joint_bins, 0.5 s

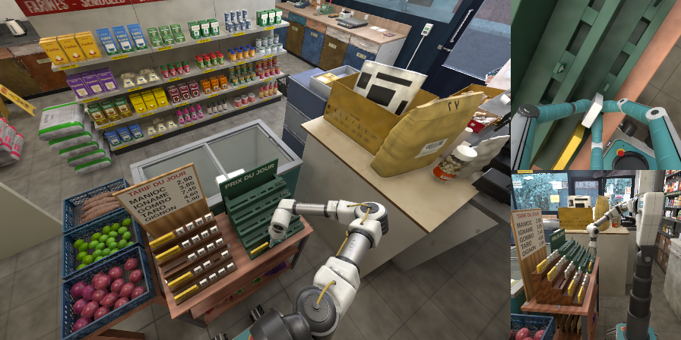R joints 78 77 -110 109 -108 58 38, 383 -365 46, 8 1 -100, -100 1 -8, 9, tips 0 -13 200, 8 6 200, -7 6 200. Torso joints 463. Base. Camera 44 -51 1185, 56 -33 -76, -51 -86 0

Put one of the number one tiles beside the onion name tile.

128 128 128 128 128 128 128 19 128 111 133 139 139 133 117 139 133 128 128 128 128
